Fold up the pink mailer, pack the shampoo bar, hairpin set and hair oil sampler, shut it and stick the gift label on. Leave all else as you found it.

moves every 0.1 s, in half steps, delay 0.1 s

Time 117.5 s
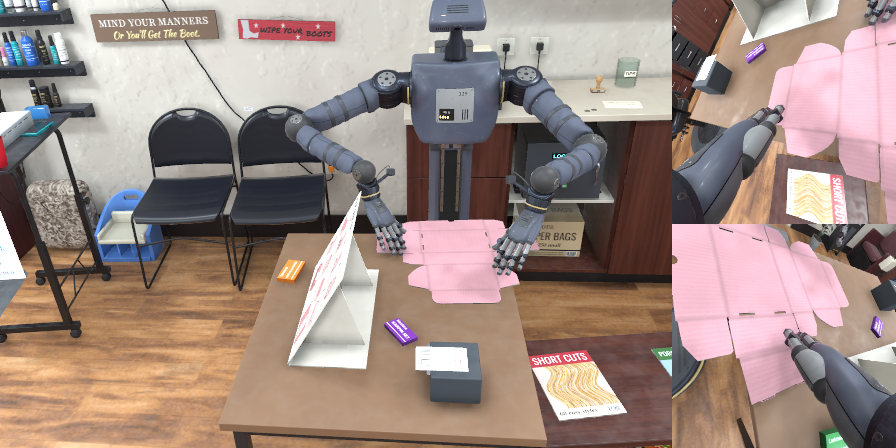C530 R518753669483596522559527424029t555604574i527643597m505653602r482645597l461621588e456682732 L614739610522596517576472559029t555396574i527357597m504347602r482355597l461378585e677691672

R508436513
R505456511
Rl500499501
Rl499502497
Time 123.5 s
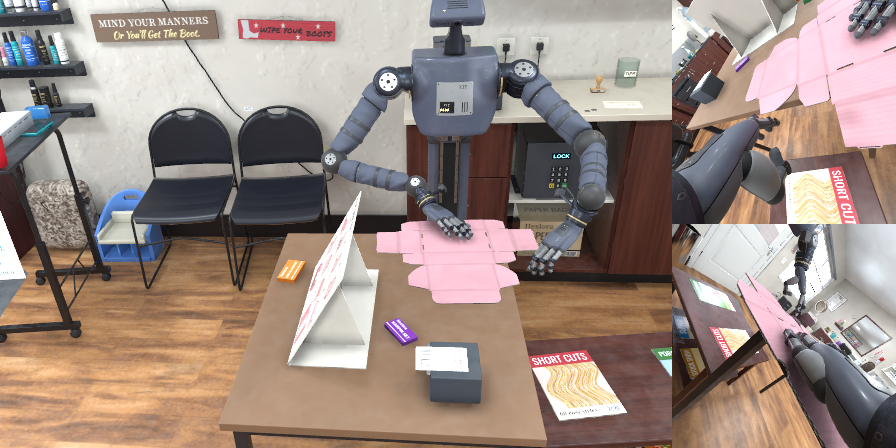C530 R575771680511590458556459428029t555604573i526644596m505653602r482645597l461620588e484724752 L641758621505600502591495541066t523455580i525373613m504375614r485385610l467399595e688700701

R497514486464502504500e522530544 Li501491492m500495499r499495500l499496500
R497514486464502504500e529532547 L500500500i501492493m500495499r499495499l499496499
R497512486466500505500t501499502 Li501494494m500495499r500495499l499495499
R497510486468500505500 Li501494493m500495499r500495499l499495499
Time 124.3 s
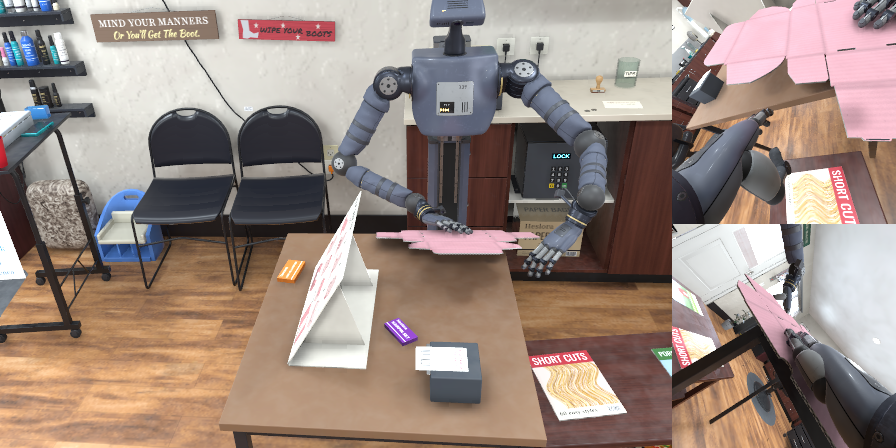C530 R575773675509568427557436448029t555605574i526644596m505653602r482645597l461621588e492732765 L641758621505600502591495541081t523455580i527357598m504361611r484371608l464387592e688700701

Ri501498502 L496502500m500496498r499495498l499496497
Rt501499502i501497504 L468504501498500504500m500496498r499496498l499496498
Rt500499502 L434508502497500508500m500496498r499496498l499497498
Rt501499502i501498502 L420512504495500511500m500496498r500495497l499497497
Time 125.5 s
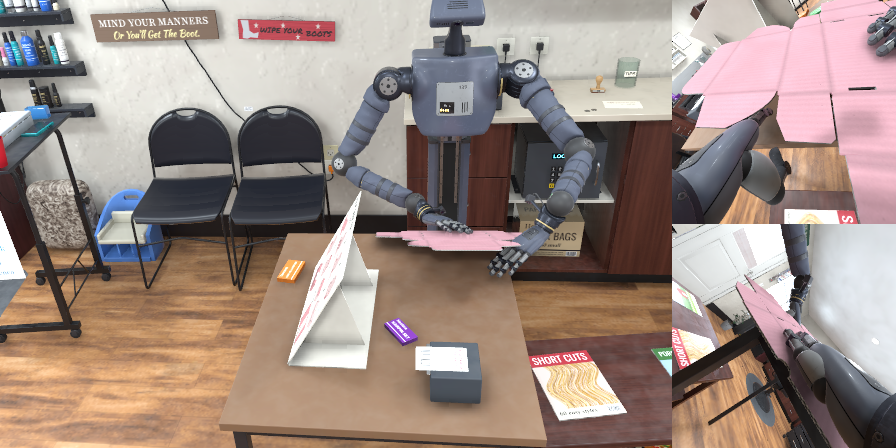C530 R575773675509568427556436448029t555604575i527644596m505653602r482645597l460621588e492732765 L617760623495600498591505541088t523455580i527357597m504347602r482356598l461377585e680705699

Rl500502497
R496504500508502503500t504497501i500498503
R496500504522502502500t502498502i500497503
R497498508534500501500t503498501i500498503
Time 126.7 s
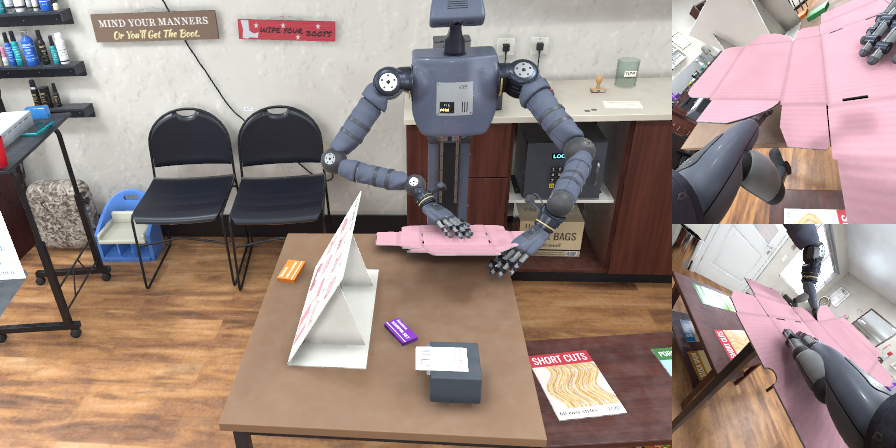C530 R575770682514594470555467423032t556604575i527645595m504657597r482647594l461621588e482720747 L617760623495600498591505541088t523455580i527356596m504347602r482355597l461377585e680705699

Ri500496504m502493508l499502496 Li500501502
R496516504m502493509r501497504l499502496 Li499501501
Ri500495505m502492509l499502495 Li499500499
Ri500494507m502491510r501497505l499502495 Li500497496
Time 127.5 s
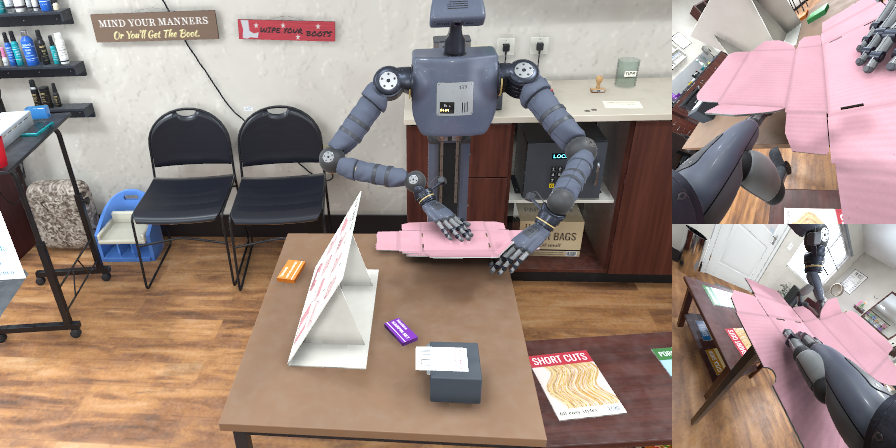C530 R576769683515596478554473420031t556604575i527644596m504655599r482646597l460620589e482719745 L618757626495600498591505541088t523455580i526356595m504347602r482355597l461377585e685704701

R496520504m503490511r501495505l500503495 L503428534498520500500i504498498
Rm503490511r500497503 L506432540500528500500i503502503
Rm503490511l499503496 L509444547502534500500i501506507
Rm503489511 L508462558502536500500i499508509
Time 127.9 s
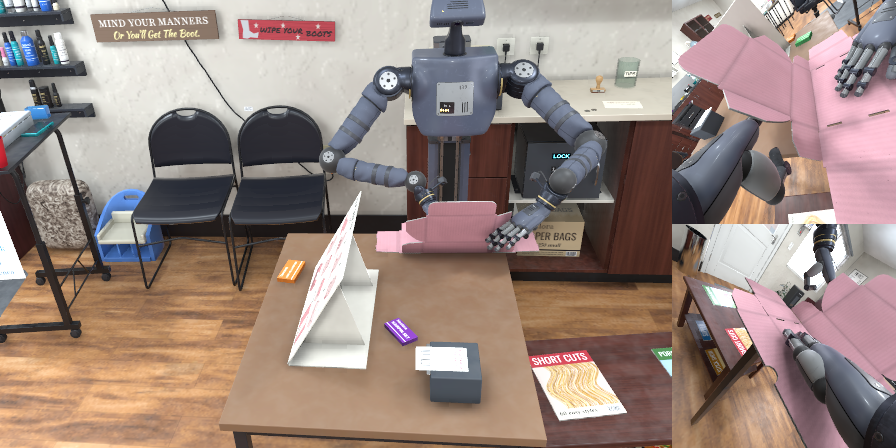C530 R576769682515596478554473420030t556604575i527643597m504655601r482645597l461621588e482719745 L619742634495600498597505525089t523455580i529355595m504347602r482355597l461377585e691699702

Ri500494506m503489511r500496503l500499501 L506478566500532500500i498507508
Rl500502497 L507498576500526500500i497503504
Rm503489511 L508516580502516500500i499498498e540500538
Ri500494506m503489511 L506532580502508502500i502493492
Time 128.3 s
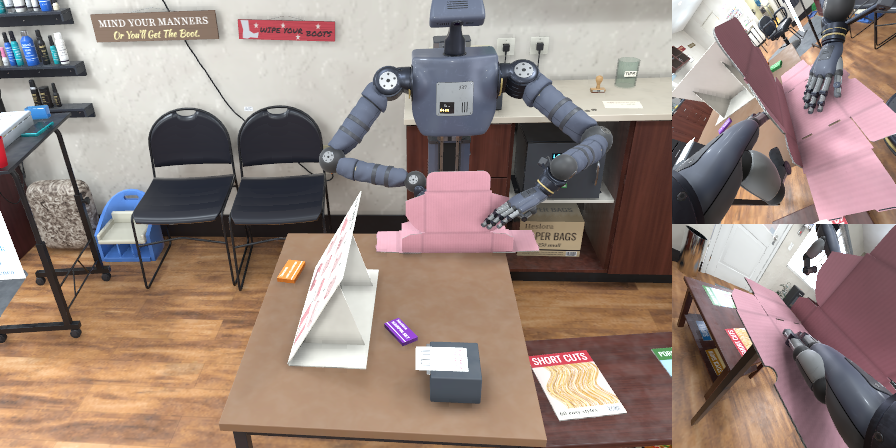C530 R576769682515596478554473420030t556604575i527643597m504654601r482644598l461620589e482719745 L620739649495600499600505504086t523455580i524361603m504347602r482355597l461377585e699699708

Rr500498502 L505540570i505495494
Ri500495505m503489511 L503542554i508496494
Rr500499502 L502536536i511497494
Rm503488512 L500526522i511498495
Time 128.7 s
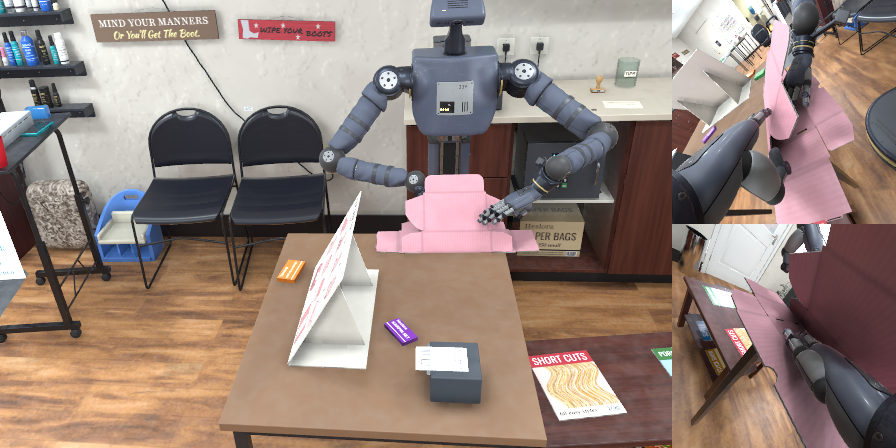C530 R576769682515596478554473420030t556604575i527643597m504654601r482644597l461621588e482719745 L621747663494600499600506503089t523455580i526355594m504347602r482355597l461377585e704701717

Rr500498503 L501518512i509502501
Rr500497504 Li505508510
Li502506508m500500501
Li499504507
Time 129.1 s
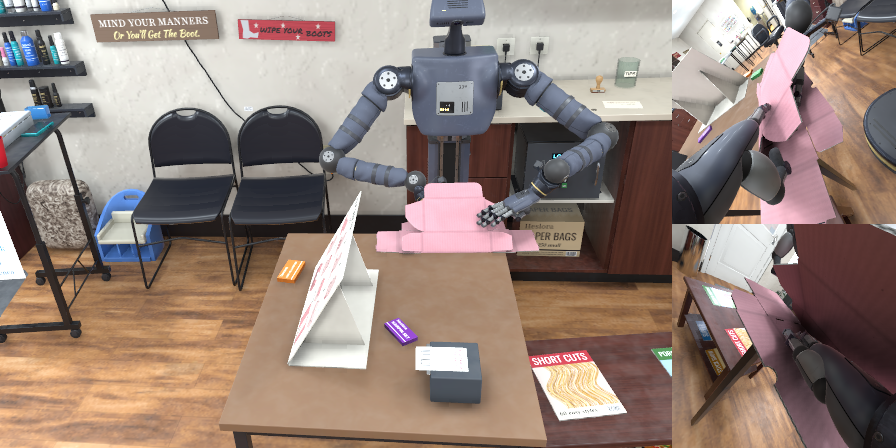C530 R576769682515596478554473420030t556604575i527643597m504654601r482645598l461621588e482719745 L621749665493600500600507503090t523455580i531352591m504347601r482355597l461377585e705701718

Ri499496506 L502506500500502496500i496505507
Rm503487513r500498502 Li494506508
Li494511513
Ri499491509 L502494482i495511512
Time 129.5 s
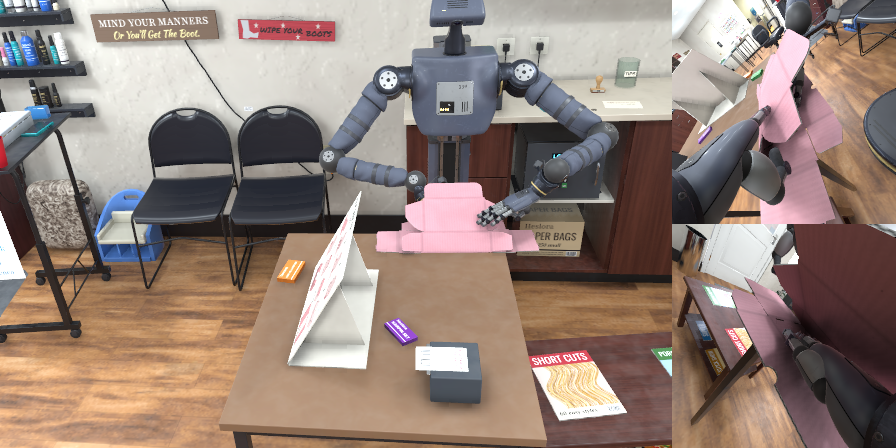C530 R576769683515596478554473420030t556604575i527643598m504654601r482645598l461621588e482719745 L621749666493600500600507503090t523455580i526353592m504346602r482355597l461377585e705701718

Ri500495505 L503470449i498511512m501499498
Ri500496504 L502454421i503509509m500500499
Ri500497502r501499501 L503454409i507505504
Ri500497502 L519466412500498498500i510498497m500500501
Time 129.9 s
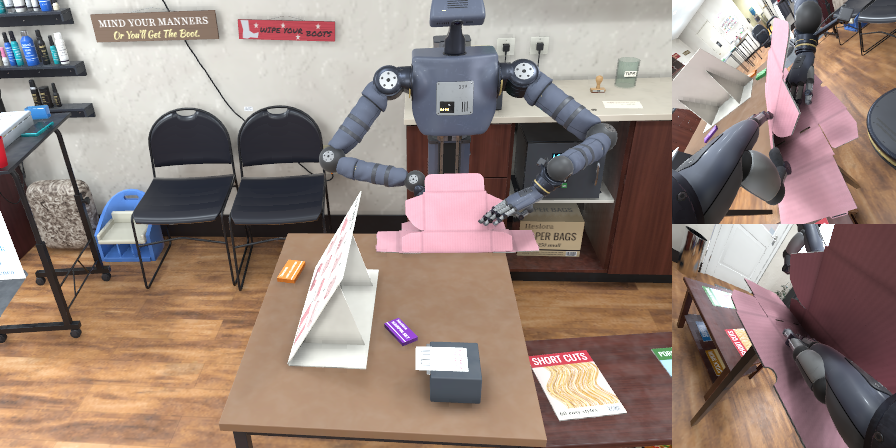C530 R576769682515596478554473420029t556604575i526642599m504653602r482644599l461621588e482719745 L622742654494600500600506503085t523455580i524363604m504346601r482355597l461377585e699699709

Ri500497502m503488511 L547482423500492498500i510492490
R496514504i500497501 L571492443500488500500i505489487
R497498506i500498501e497484474 L589498465500490500500i498491489m500501500
R491472507i499497501r499500500 L591498489500496498500i494498499m500499498
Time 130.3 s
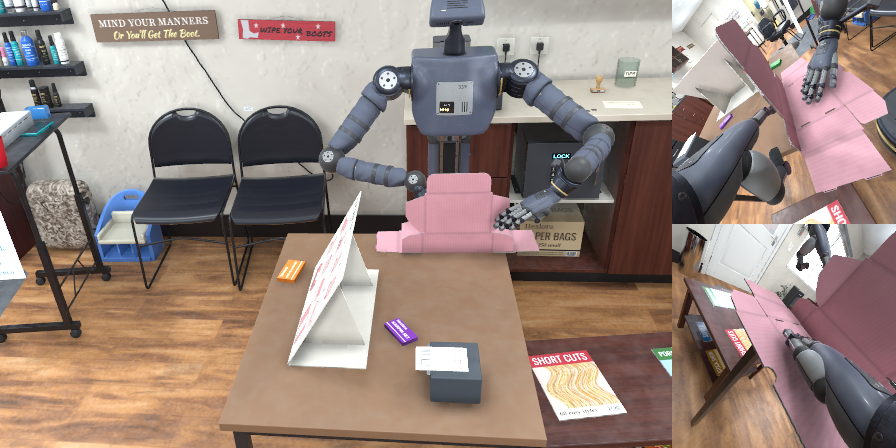C530 R576768682515597478554474420028t556604575i527642599m505652603r483644599l461621588e481718744 L633738640494600500599506509089t523455580i534355593m504346602r482355597l461377585e699696707

R478442506511498509500r500501499l500499501 L586494518499498494500i494502504m500498497e547476534
R461428510513494509500i500502498m500492507r500502498l499502497 L565488548499498488500i496504506m500495494
R437436516515490511500i500504497m498506494 L536482577500498484500
R419448518515490513500m498509492 L515480593502500482500m500497496
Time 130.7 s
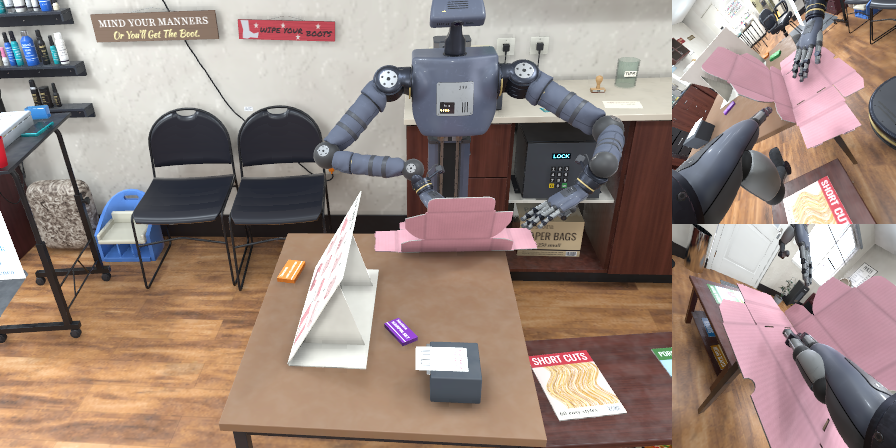C530 R569756685510599486558483420022t556604575i526641599m507641614r483645598l461620589e473706740 L650736646501600499599499511089t523455580i527356596m504346601r482355597l461377585e710691717

R413454519515490513500m498510491 L509478596504500482500m500500499
R419460518515490511500m499506494 L507480588504498482500m500502502
R435466514513492509500m499504496 L505486572503498486500m500502503
R457476510509494505500 L505490550501500492500
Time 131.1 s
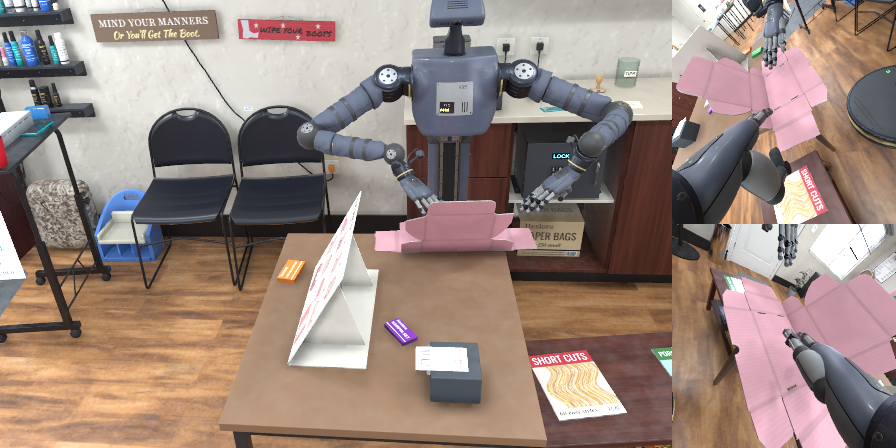C530 R551746689502600497565496424029t556604575i526643597m505652604r483645597l460621588e462689746 L652732666515599501598485511089t523455580i527356597m504345600r482355597l461377585e719684727

R480490504m500501499 L504496522502500496500
R496500500502500502500 L500500504m500500499
R500502498 Lm500499498
Lm500498497
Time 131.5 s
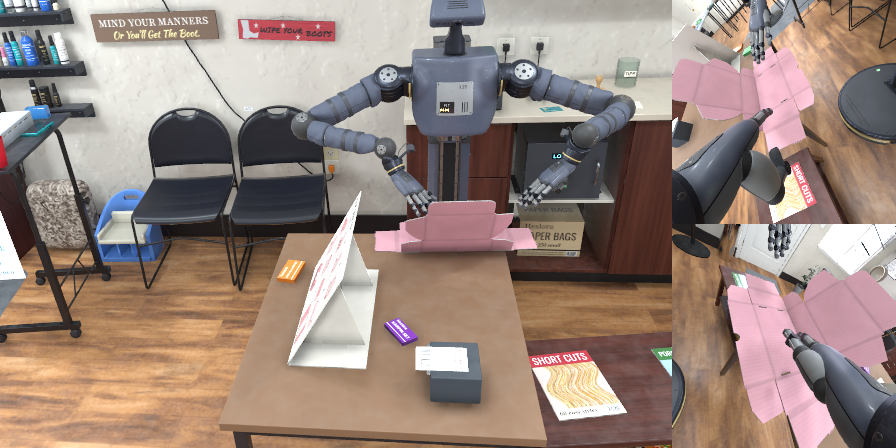C530 R547744690500600500566500425029t556604575i526643597m504654602r483645597l460621588e460687747 L653731670517598502598482511088t523455580i527356597m504347603r482355597l461377585e720682729

R505506512498500498500 L482504498500502502500m500496495
R514520537495498494500 L447514493501506506500
R520530556493498493500 L418522488499508508500
R520532560491498493500 L408522487499508508500m500499499e457538450
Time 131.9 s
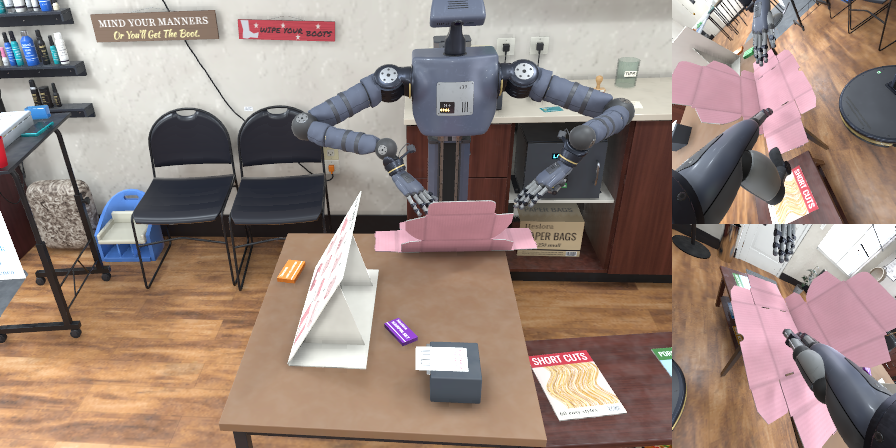C530 R549747695502600498567497426029t556604575i526643597m504654602r483645597l460621588e460689751 L646733669515599502599485508089t523455580i527356597m504345600r482355597l461377585e715688723

R522530562491496491500 L408522487499508508500
R524530562491496491500 L410522487499508508500
R524530562491498491500 L412522487499508508500
R524532562491498491500e502518538 L412524487499508508500
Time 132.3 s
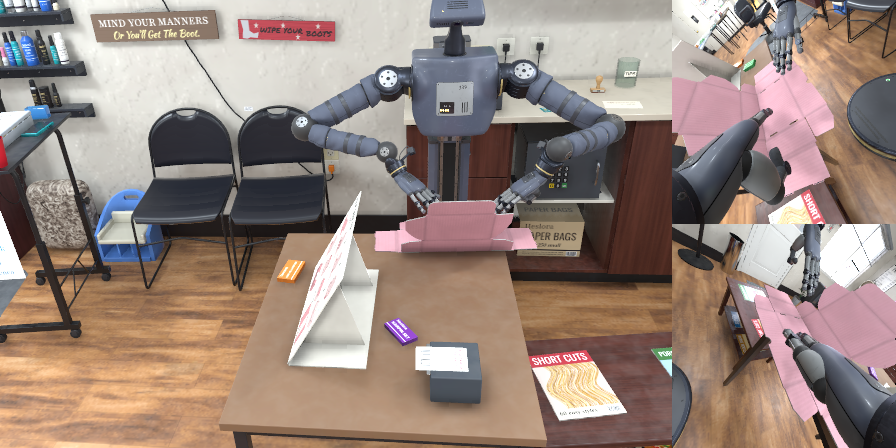C530 R554754709509599491568487427029t556604575i526643597m504654602r483645597l460621588e460694760 L625738666509600501600491502089t523455580i527356597m504344599r482355597l461377585e704696712

R522532560491498493500 L412530488499508508500
R522532558491498493500 L417540490499506506500
R519540550491496493500 L423550491
R513554535 L427558495
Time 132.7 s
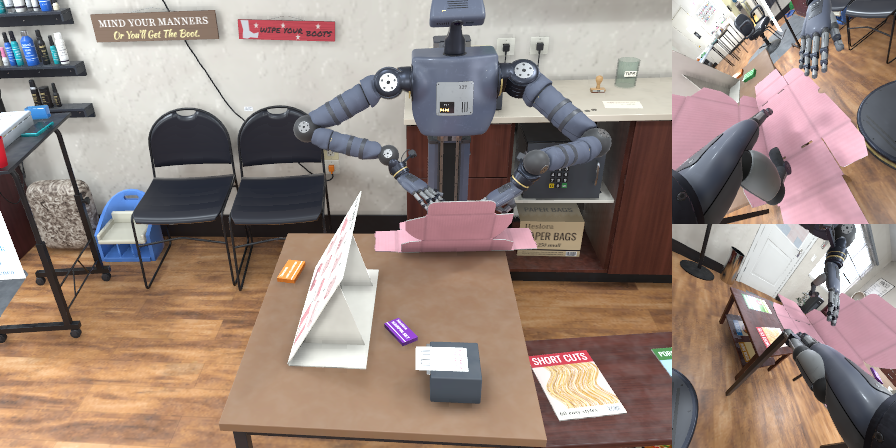C530 R559761721515598484568478430029t556604575i526643597m504654602r483645597l460621588e461699769 L606746663504600500600496497090t523455580i527356597m504344599r482355597l461377585e690704705

R508558517498500498500 L435556496
R503552506 L447548495
R499538488 L466540497
R498516460 L486540499
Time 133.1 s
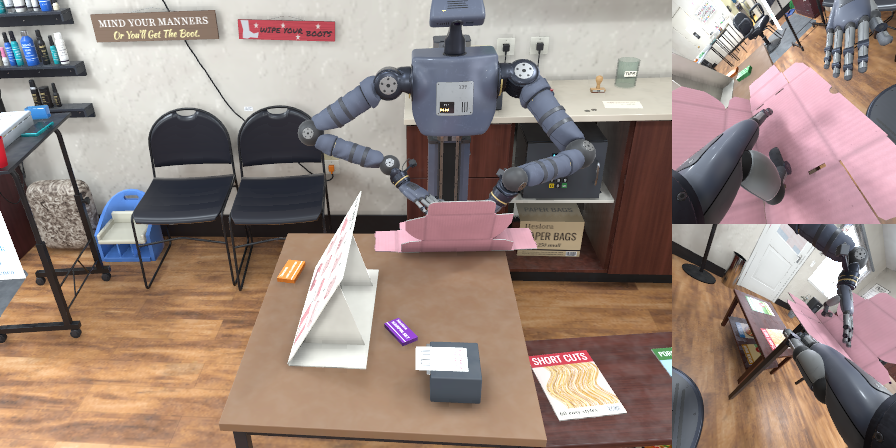C530 R561773725517597483568476430029t556604575i526643597m504654602r483645597l460621588e464704772 L593757662504600500600496497089t523455580i527356597m504344599r482355597l461377585e680710703

R497502452 L498536500
L500530500
R499500494 L502526502m500500499
Rr499500499 Li501502502r500501502
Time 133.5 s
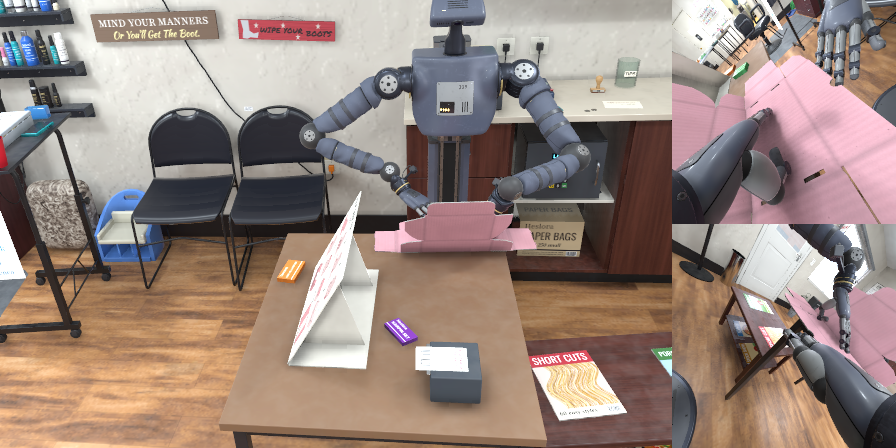C530 R561774718517597483568476430029t556604575i526643597m504654602r483645598l460621588e465705768 L591763662501600499600499498091t523455580i527355595m505342596r482354596l461377585e679712704

Li501502501m500501502r501503504
Lm500508510r501504506
Rr499500500 Li501503503m500512514r501505506
R500488496r499500501 Li501504505m500512514r501506507
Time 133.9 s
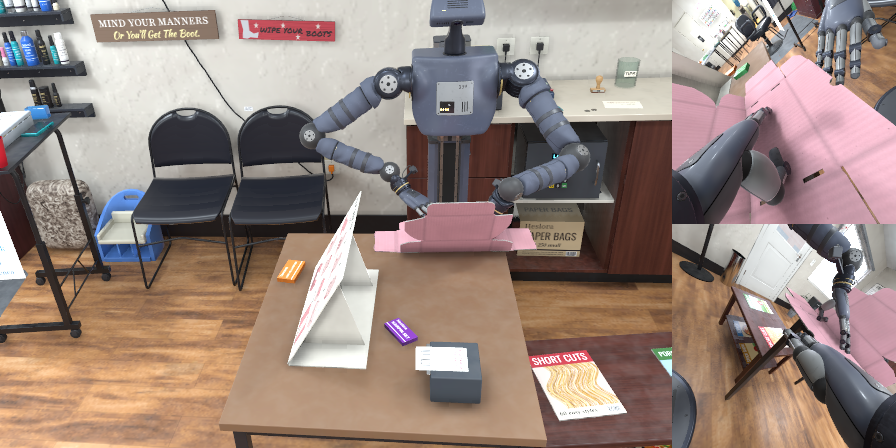C530 R560774718517597482568476430029t556604575i526643597m504654602r483644598l460621588e465705768 L591763662501600499600499498091t523455580i527356595m504342596r482354597l461377585e679712704

R497462490 Li501504506m500513514r501505505
R494442484502500502500r498501499 Li500504506r500501501
R494436477507500505500r498502498
R495436468509500509500r497502498l498504494e489468451 Li500499498m500503503r500499498l499500500
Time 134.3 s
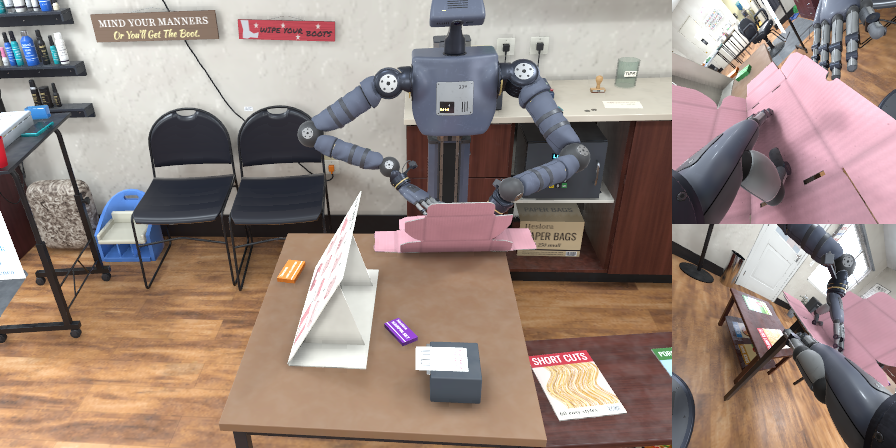C530 R560765716515598484568478430029t556604575i526643597m504654602r484643600l462619590e462700764 L591762662499600498600501498089t523455580i527358599m504345599r482356599l461377585e679713705

R494442460509502511500r497502498l498505493 Li500496494m501505505r500498497
R495452454509502511500r498502498l498505492 Lm501507508r501498496
R495462448509500509500l498505492 Li500495494m502510511r501498497
R496476442507500507500l498505491 Li501496494m503509511r501500500
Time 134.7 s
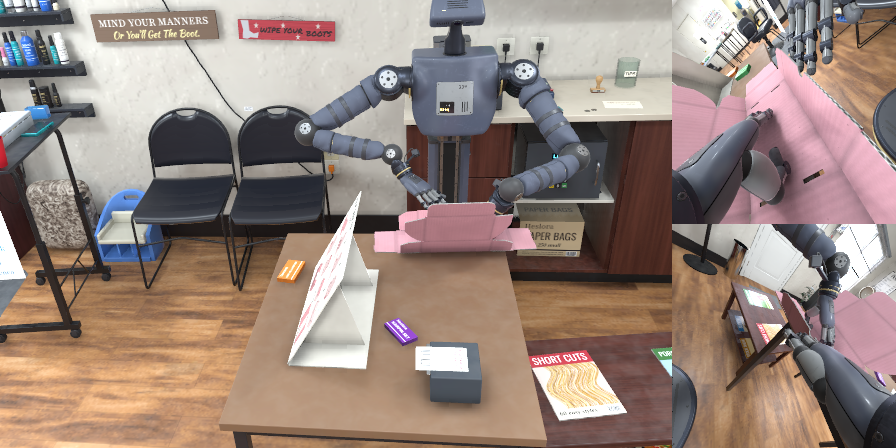C530 R559754709507599492569489429029t556604575i526643597m504654602r482644599l461620589e462695753 L591763662500600499600500498090t523454580i526356596m504343597r483354595l460377585e679712704

R496492442 Li501496494r500501502
R497506448r498503496l498503493
R496514456l499500500
R496518464r496503495l501498504
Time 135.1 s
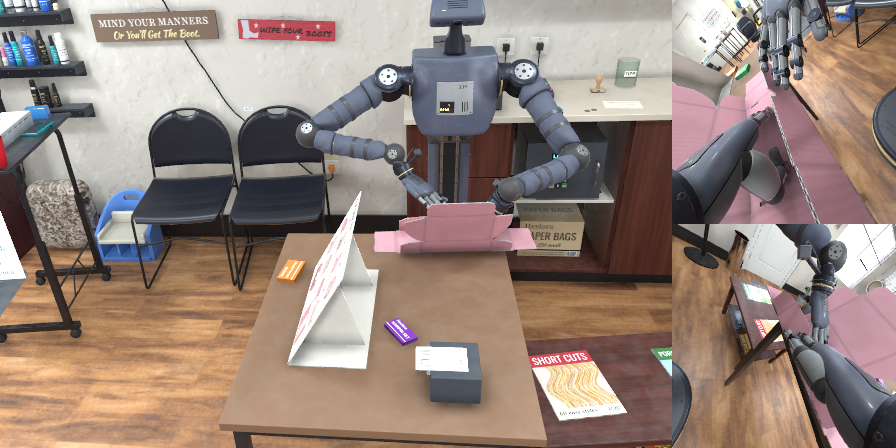C530 R558753699505600495570493429029t556604575i526643597m504654602r484643600l459625581e464695747 L591763662500600499600500498091t523454580i527353593m504343598r483354596l460377585e679712704

R497518474r496503494
R498514482r495504494l501498503
R497508490r495503494l500500501
Rr494503493
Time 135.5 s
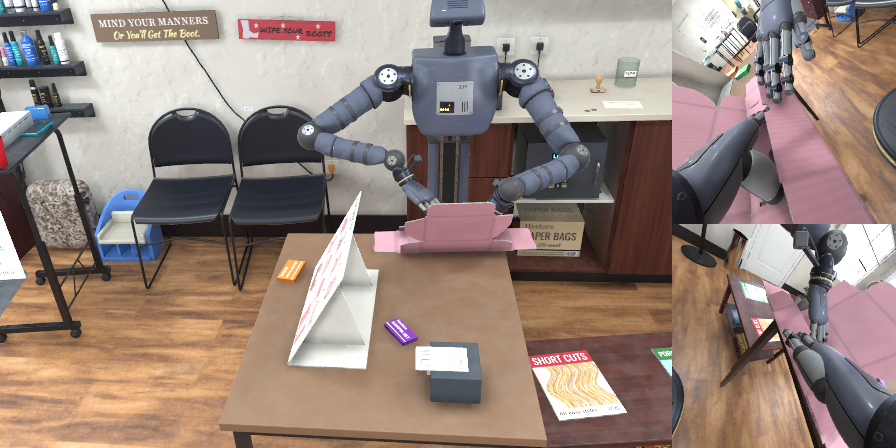C530 R558756695505600494570492429029t556604575i526643597m504654602r484644599l460622585e465696746 L591763662500600499600500498091t523454580i527353593m504343598r483354596l460377585e679712705

Rr494504492
Rr494503492
R499498514r495500497
R503482556502502500500r496501496
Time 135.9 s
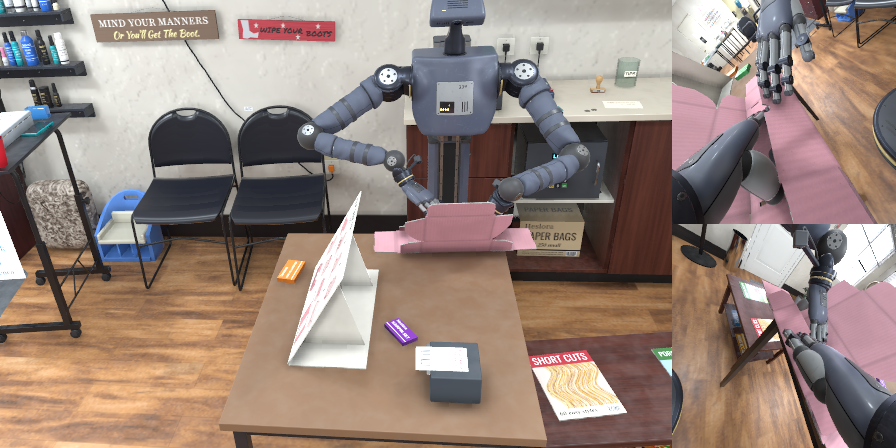C530 R557756695505600493570492429029t556604575i526643597m504654602r481648591l460623585e464696746 L591763662500600499600500498091t523454580i527353593m504343598r483354596l460377585e679712705

R497476577498504496500r498500499
R486478560493508493500r499500501
R474480527493510491500r500500502
R467476491495512494500r502499504
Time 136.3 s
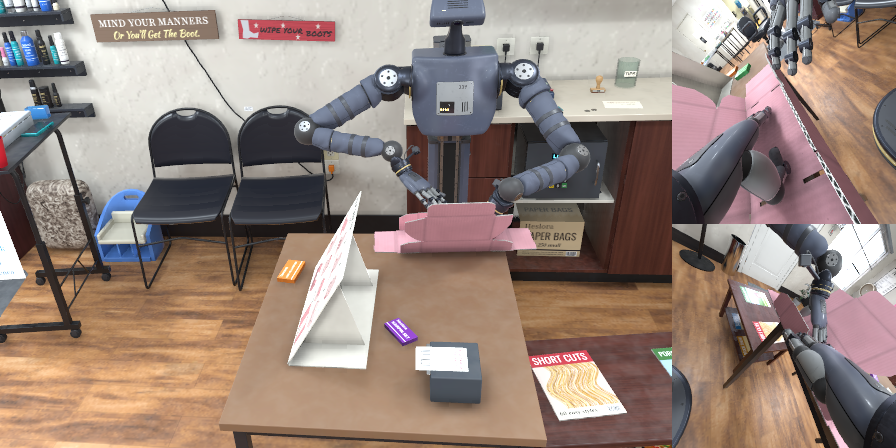C530 R556751708509599490567486427029t556604575i526643597m504654602r478648590l460623585e459692758 L591763662500600499600500498091t523454580i527353593m504343598r483354596l460377585e679712705

R461474470498514498500r503498505
R460472464498514498500r503498504
R452466462498516498500r502498504
R435454456498522496500
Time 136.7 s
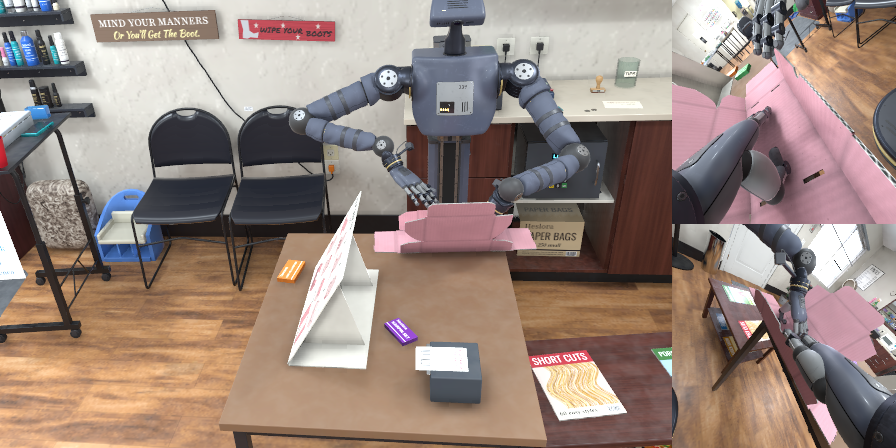C530 R547744702510599486558483421029t556604575i526643597m504654602r482646595l460623585e456684762 L591763662500600499600500498091t523454580i527353593m504343598r483354596l460377585e679712705

R431450456496524496500
R444456465496520498500
R464470477498514498500
R483488488
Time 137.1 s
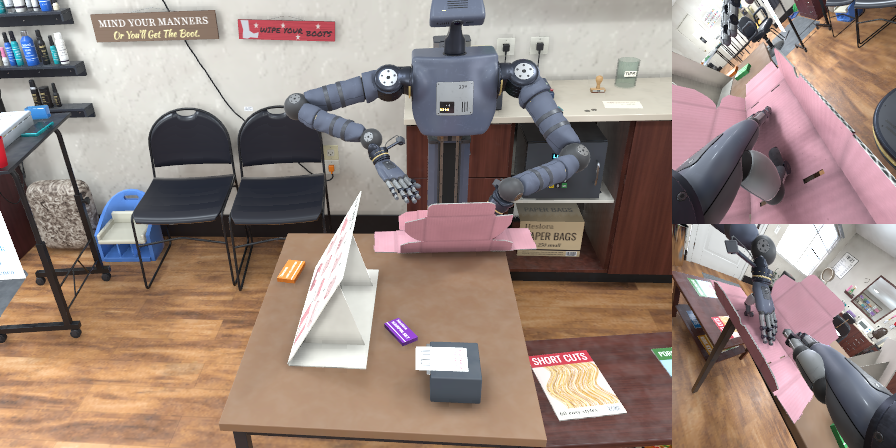C530 R534734694509598482544479413029t556604575i526643597m504654602r482645597l460623585e453674768 L591763662500600499600500498091t523454580i527353593m504343598r483354596l460377585e679712705

hold
hold
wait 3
R500502496
hold
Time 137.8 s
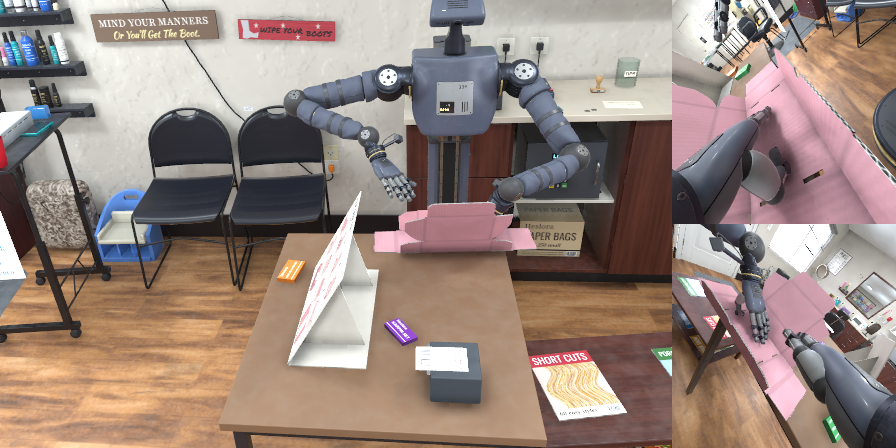C530 R533733693509598481543479412029t556604575i526643597m504654602r482645597l460623585e453673768 L591763662500600499600500498091t523454580i527353593m504343598r483354596l460377585e679712705

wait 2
Rt502499500i500499501
Rt517484510i500492509m500494506r500493507l500499501
Rt522456528i499479519m501480515r502459523l502483513
Rt503427544i498470523m502469520r505413509l510441516
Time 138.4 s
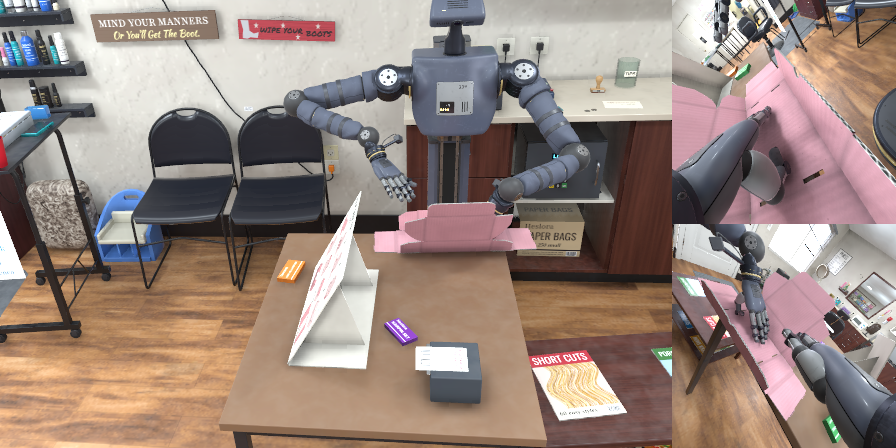C530 R533733693509598481543479412033t566596579i526639602m504650606r482641602l460622586e453673768 L591763662500600499600500498091t523454580i527353592m504343598r483354596l460377585e679712705

Rt461411541m502461516r507406466l517421487
Rt441424523i498482510r506440450l515438461
Rt457455506m500485503l512476463
Rt480479497l505497483
